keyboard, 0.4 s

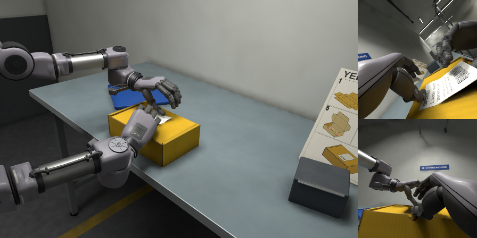R -104 411 774, -1 34 94, 49 -82 30, 25, tips 12 26 124, 22 66 125, 5 66 125, -12 66 122, -32 67 109. L -21 408 842, 61 71 -34, -61 70 37, 41, tips 17 -19 123, 23 -76 125, 5 -76 125, -13 -76 122, -34 -76 110. Base. Camera 1317, 2 47 88, 100 -4 0

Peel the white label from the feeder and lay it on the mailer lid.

R> d16 r10 s35 z10 thumb 0 1 0 index 0 2 0 middle 0 2 0 ring 0 2 0 little 0 2 0 L> z15 thumb -1 -3 0
